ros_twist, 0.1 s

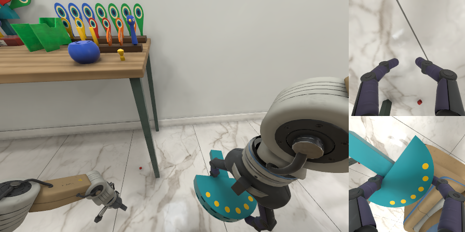R 295 -146 557, 0 0 -100, -91 -42 0, 80, tips 0 -49 146, 0 48 146. L 420 264 83, 1 0 -100, 48 87 1, 31, tips 0 24 146, 0 -23 147. Base. Head -7 41. Camera 232 -10 867, 75 -9 -66, -12 -99 0

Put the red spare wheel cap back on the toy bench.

right_twist: {linear: {x: 0.004, y: -0.002, z: -0.003}, angular: {x: 0.00, y: 0.00, z: 0.00}}
right_gripper: {position: 0.065}
right_thumb: {thumb_x: 0.000, thumb_y: 0.000, thumb_z: 0.000}
right_index: {index_x: 0.000, index_y: 0.000, index_z: 0.000}
left_twist: {linear: {x: 0.000, y: 0.000, z: 0.000}, angular: {x: 0.00, y: 0.00, z: 0.00}}
left_gripper: {position: 0.031}
left_thumb: {thumb_x: 0.000, thumb_y: 0.000, thumb_z: 0.000}
left_index: {index_x: 0.000, index_y: 0.000, index_z: 0.000}
cmd_vel: {linear: {x: 0.188, y: -0.068}, angular: {z: 0.00}}
head: {pan: 0.00, tilt: 0.00}
